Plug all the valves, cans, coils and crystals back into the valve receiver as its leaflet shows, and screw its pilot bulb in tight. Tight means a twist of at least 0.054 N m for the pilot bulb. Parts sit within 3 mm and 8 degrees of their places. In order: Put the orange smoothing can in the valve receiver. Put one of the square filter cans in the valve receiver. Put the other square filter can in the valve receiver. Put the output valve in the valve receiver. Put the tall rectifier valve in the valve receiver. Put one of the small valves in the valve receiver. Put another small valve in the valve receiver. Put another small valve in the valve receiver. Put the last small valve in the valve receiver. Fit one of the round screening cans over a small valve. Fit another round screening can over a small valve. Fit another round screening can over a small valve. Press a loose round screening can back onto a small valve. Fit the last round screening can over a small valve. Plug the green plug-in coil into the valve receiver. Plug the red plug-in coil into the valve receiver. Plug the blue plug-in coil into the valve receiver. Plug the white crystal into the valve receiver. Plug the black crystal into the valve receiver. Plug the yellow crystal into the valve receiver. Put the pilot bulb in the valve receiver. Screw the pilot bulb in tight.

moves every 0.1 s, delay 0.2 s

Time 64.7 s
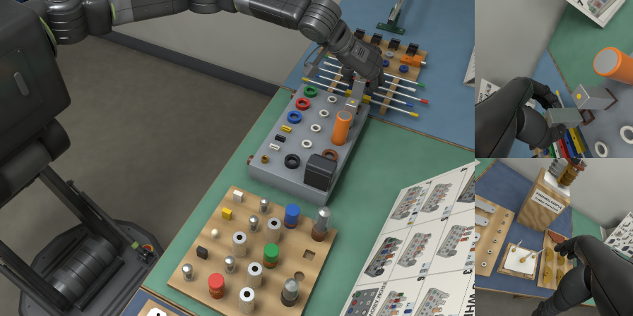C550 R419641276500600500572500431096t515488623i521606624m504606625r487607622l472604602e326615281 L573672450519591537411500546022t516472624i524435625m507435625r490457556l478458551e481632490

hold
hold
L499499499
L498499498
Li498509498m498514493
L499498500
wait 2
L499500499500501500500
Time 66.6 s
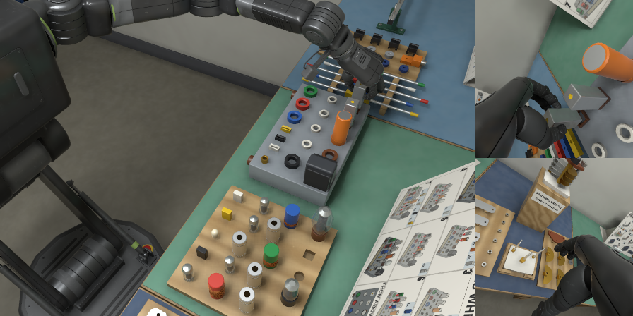C550 R419641276500600500572500431096t515488623i521606624m504606625r487607622l472604602e326615281 L574676449519591538415496553022t516473624i523434625m505436624r490457556l478458551e482633489

L499502500
L499502500
L499502500
L499503501
L500504501
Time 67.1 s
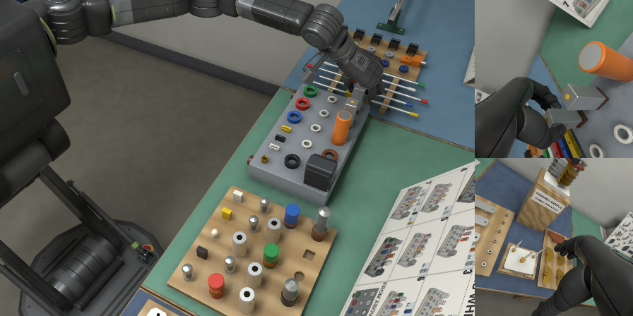C550 R419641276500600500572500431096t515488623i521606624m504606625r487607622l472604602e326615281 L574677449519591538415496553022t515473624i523435625m505436624r490457556l478458551e482633489

L500505501
L500506501
L500500500500500500500
L500499501
L501500502
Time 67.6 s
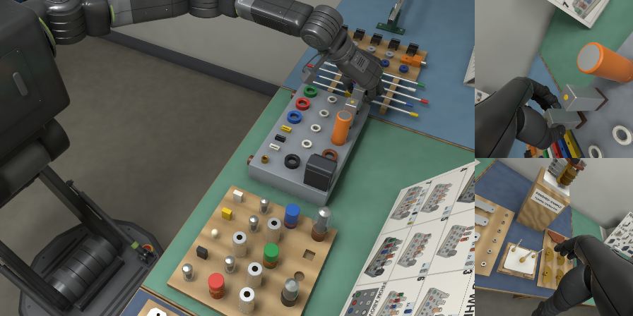C550 R419641276500600500572500431096t515488623i521606624m504606625r487607622l472604602e326615281 L573677449519591537415496553022t514473624i523435625m505436624r490457556l478458551e482634489

hold
hold
hold
hold
L500499501
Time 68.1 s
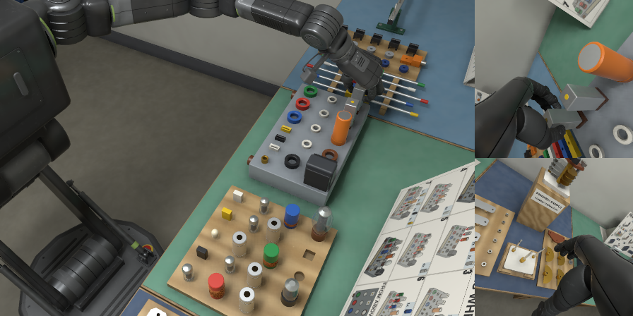C550 R419641276500600500572500431096t515488623i521606624m504606625r487607622l472604602e326615281 L574677449519591537415496553022t514473624i523435625m505436624r490457556l478458551e482634489

L499498501500498500500
L500498501500497499500
L500498501499497499500
L500499501
L499500501
L499501501
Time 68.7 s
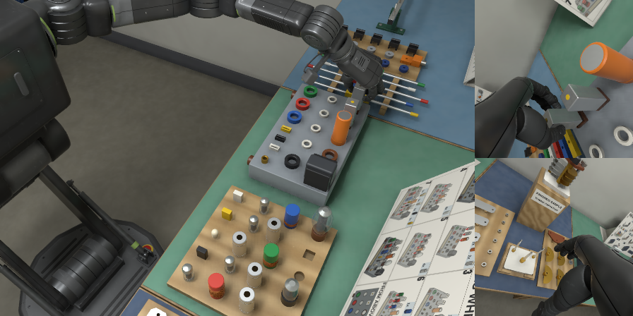C550 R419641276500600500572500431096t515488623i521606624m504606625r487607622l472604602e326615281 L574677449518591537413497550022t514473624i523435625m505436624r490457556l478458551e482633489

L500502501
L500503502
hold
L500504502
L500505501
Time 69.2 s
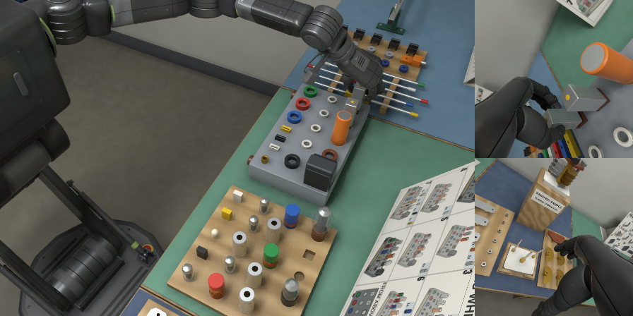C550 R419641276500600500572500431096t515488623i521606624m504606625r487607622l472604602e326615281 L574677449519591537413497550022t514473624i523435625m505436624r490457556l478458551e482634489

L500506502
L500507502
L501500501500500500500
hold
hold
hold
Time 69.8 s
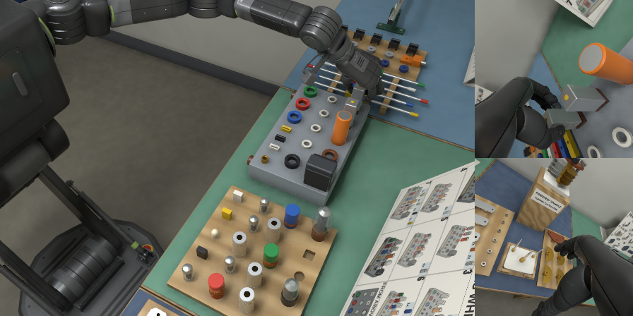C550 R419641276500600500572500431096t515488623i521606624m504606625r487607622l472604602e326615281 L573677449519591537413498550022t514473624i523435625m505436624r490457556l478458551e482634489

hold
hold
L500501501
L500500501501500500500
L499500501
hold
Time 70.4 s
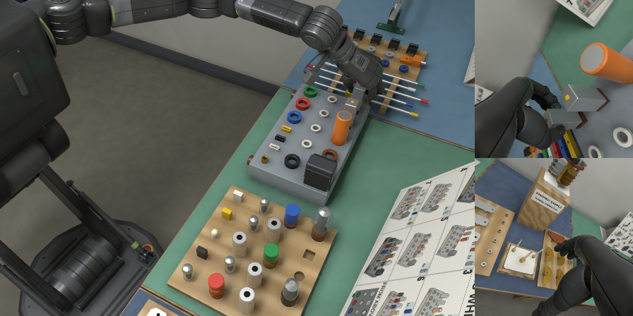C550 R419641276500600500572500431096t515488623i521606624m504606625r487607622l472604602e326615281 L574677449519591537413497550022t514473624i523435625m505436624r490457556l478458551e482634489

L499500500
L499500500
L499501500
hold
L499501501
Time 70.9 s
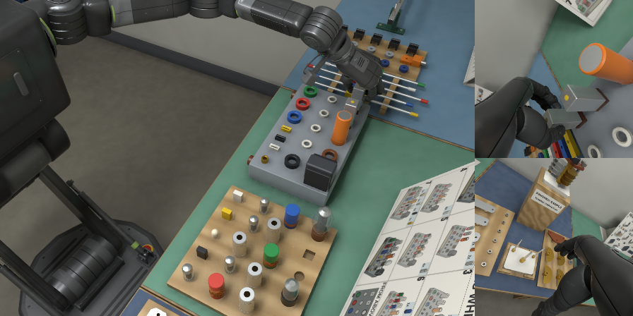C550 R419641276500600500572500431096t515488623i521606624m504606625r487607622l472604602e326615281 L573677449518591538413497550022t514473624i523435625m505436624r490457556l478458551e482634489

L499501500
L499502500
L499503500
L499504501
L499504501
